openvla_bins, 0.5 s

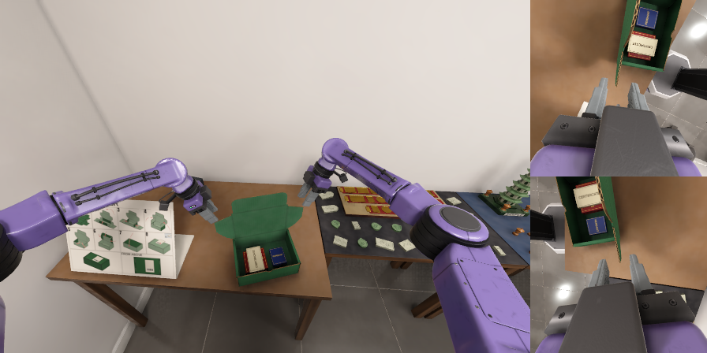R 148 85 726, -36 78 51, -23 -60 76, 37. L -181 131 666, 36 68 64, 22 61 -76, 37. Base. Camera 765, 0 -78 -63

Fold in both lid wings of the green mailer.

112 162 150 126 131 130 100 143 157 157 126 127 127 100 128 128 128
